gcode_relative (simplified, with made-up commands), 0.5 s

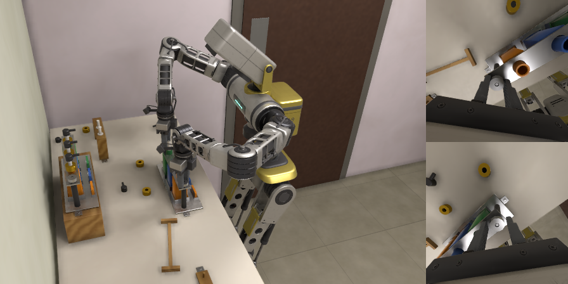R 375 -121 983, 0 0 -100, -49 -87 0, 40. L 376 147 982, 0 0 -100, -72 -69 0, 28. Base. Camera 706 1324 1983, -29 -78 -56, -94 33 3

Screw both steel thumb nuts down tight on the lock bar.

T1 G91 G1 X0.1 Y-0.3 Z0.0 A0.0 B0.0 C-32.4 S17.6
T2 G91 G1 X0.0 Y0.0 Z0.0 A0.0 B0.0 C0.0 S17.8
